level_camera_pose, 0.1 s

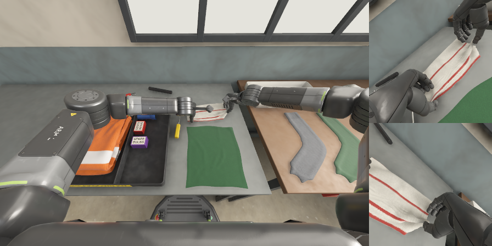R 250 528 500, -1 100 4, -13 -4 99, 23, tips 15 28 124, 21 66 126, 4 66 126, -12 67 122, -28 69 109. L 44 542 442, 9 100 0, -14 1 -99, 30, tips 15 -24 125, 21 -69 125, 4 -69 125, -12 -69 122, -27 -71 109. Base. Head 0 50. Camera 558, 0 80 60, 100 0 0
R562632375499600504487496599023t500500500i500500500m500500500r500500500l500500500 L511635361509600500486501401030t500500500i500500500m500500500r500500500l500500500 B500500500 E500500

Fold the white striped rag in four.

R562631377499600504487496599023t500501501m500499500 L511636361509600499486500401032i500499501m499497501
